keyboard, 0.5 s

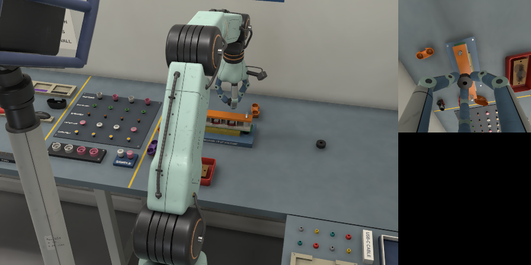R 82 862 1156, 0 100 0, -83 0 -55, 25, tips 0 -20 146, 18 10 146, -18 10 146. Base. Camera 1002, -1 65 76, 100 2 0

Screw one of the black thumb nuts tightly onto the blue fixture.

> a87 f10 w20 q31 x15
